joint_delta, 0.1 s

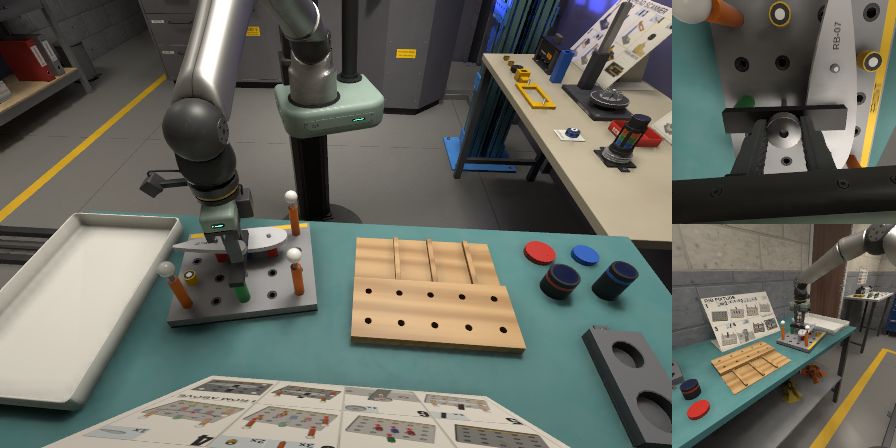R joints 29 50 6 69 -5 61 -106, 627 -276 107, 0 0 -100, -99 10 0, 30. Torso joints 504. Base. Camera 1044 -209 538, -69 19 -70, 27 96 -1

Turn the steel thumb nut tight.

R466496438506553494754470 B500500500
